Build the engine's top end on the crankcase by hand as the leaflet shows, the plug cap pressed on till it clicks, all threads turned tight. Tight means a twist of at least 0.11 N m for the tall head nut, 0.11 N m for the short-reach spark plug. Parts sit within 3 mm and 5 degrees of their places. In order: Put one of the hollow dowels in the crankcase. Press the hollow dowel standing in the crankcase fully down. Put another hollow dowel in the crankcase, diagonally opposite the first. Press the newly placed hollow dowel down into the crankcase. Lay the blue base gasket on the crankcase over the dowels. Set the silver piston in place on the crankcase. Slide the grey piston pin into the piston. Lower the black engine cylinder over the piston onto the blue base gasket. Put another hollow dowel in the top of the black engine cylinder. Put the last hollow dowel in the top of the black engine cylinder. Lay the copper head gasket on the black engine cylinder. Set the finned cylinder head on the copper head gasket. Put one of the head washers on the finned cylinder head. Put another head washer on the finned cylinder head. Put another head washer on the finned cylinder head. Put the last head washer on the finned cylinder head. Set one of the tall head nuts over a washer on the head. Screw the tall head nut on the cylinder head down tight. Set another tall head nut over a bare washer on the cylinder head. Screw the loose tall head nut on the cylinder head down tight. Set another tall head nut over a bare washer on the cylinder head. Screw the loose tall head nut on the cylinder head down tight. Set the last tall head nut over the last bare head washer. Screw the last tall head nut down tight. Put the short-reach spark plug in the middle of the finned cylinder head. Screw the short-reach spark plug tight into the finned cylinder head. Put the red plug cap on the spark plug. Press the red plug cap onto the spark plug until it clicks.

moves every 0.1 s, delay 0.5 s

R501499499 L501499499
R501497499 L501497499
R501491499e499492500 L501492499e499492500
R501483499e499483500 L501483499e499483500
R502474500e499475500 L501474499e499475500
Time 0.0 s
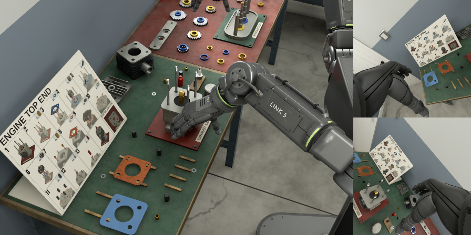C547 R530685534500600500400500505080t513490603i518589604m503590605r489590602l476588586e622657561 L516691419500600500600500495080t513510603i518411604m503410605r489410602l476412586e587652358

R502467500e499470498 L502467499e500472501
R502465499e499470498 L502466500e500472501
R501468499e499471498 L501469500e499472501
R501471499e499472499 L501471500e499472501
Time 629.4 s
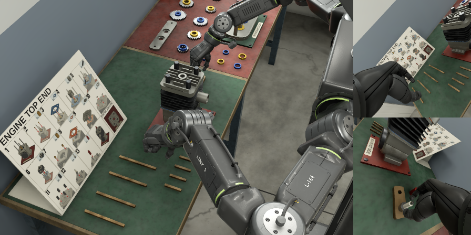C547 R526772565500600500412500453015t512520604i513559605m505537562r492534555l482533550e610691576 L495718424500600500579500439014t513480605i513442606m505464562r492466556l482467550e548675342

Rt500504500i501494500
Rt500504500i501494500
Rt500504500i501494500
Rt500503499i500496498
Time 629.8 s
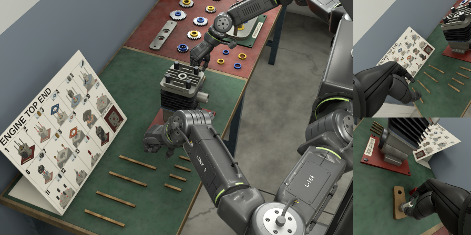C547 R526772565500600500412500453007t513525604i513554605m505537562r492534555l482533550e610691576 L495718424500600500579500439014t513480605i513442606m505464562r492466556l482467550e548675342

Rt501507497i501492496m500500498r500500499l500500499
Rt502512496i502489495m500500497r500500497l501500498
hold
Rt501512496m500500497l501500498
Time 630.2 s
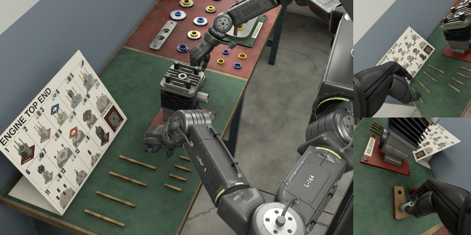C547 R526771565500600500412500453002t513528605i514548606m505537562r492534555l482533550e610691576 L495718424500600500579500439014t513480605i513442606m505464562r492466556l482467550e548675342

Ri502489496r500500498l500500498
Rt501507498i501492497m500500497r500500498l500500498
Rt501504499i500495498r500500498l500500498
Rm500500498
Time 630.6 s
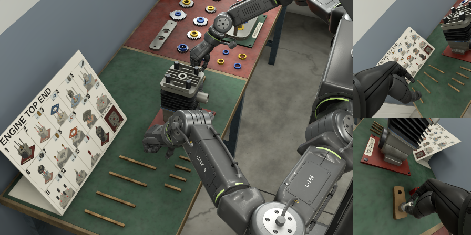C547 R526772565500600500412500453001t513528604i514547605m505537560r492534553l482533549e610691576 L495718424500600500579500439014t513480605i513442606m505464562r492466556l482467550e548675342

Rr499501499l500501499
hold
hold
hold
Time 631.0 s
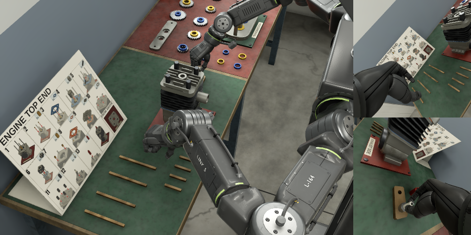C547 R526772565500600500412500453001t512529604i514547605m506537557r492534551l482533546e610691576 L495718424500600500579500439014t513480605i513442606m505464562r492466556l482467550e548675342

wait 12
R501489500
R501479499
R500470496500498500500
R498465490500495500500
R494459480500489500500t502507498i501494498r500501500e496483500
